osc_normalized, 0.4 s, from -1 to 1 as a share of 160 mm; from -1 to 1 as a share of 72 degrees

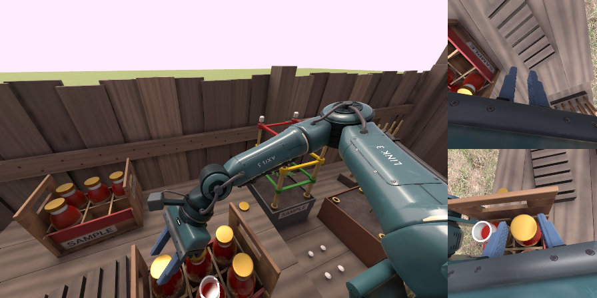R 303 45 198, -17 65 -74, 96 27 1, 51. L 378 333 280, 0 0 -100, -78 63 0, 20. Base. Camera 115 -30 564, 82 -29 -50, -33 -94 0

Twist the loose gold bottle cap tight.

[-0.025, -0.004, 0.025, -0.112, -0.063, 0.339, 0.64, 0.000, 0.000, 0.000, 0.000, 0.000, 0.000, 0.64, 0.000, 0.000, 0.000]
